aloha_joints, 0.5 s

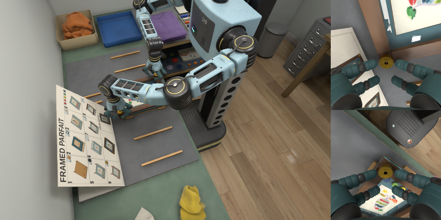R joints 63 40 -93 127 -123 83 141, 325 -77 833, 7 5 -100, -61 79 0, 29, tips 19 -23 108, 19 23 108, -19 19 108, -19 -19 108. L joints 76 16 -93 60 -103 80 -149, 569 113 833, 2 8 -100, -97 26 0, 30, tips 19 23 109, 19 -22 108, -19 -19 108, -19 18 108. Torso joints 704. Base. Camera 510 643 1636, -18 -51 -84, -94 34 -1
[1.328, 0.279, -1.627, 1.045, -1.794, 1.390, -2.599, 0.27, 0.019, 0.023, 0.109, 0.019, -0.022, 0.108, -0.019, -0.019, 0.108, -0.019, 0.018, 0.108, 1.093, 0.698, -1.620, 2.215, -2.152, 1.455, 2.461, 0.26, 0.019, -0.023, 0.108, 0.019, 0.023, 0.108, -0.019, 0.019, 0.108, -0.019, -0.019, 0.108, 0.704, 0.000, 0.000, 0.000]

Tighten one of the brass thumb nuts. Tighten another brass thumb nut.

[1.283, 0.275, -1.543, 1.035, -1.761, 1.475, -1.328, 0.26, 0.019, 0.023, 0.110, 0.019, -0.023, 0.109, -0.019, -0.023, 0.109, -0.019, 0.022, 0.109, 1.243, 0.690, -1.765, 2.213, -1.991, 1.320, 1.222, 0.26, 0.019, -0.023, 0.109, 0.019, 0.023, 0.109, -0.019, 0.022, 0.108, -0.019, -0.022, 0.108, 0.705, 0.000, 0.000, 0.000]
